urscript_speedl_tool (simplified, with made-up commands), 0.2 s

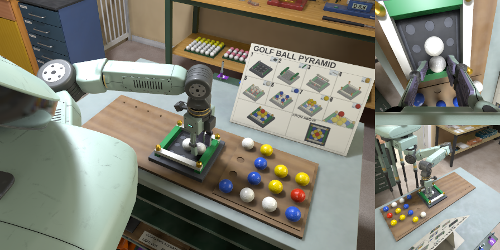R 64 635 666, 7 99 10, 60 -12 79, 44. Base. Camera 703, 3 64 77, 100 -4 0

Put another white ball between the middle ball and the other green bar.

speedl(in_tool([0.000, 0.001, -0.015, 0.00, 0.00, 0.00]), a=5)
rq_move(142)
set_base([0.000, 0.000, 0.00])
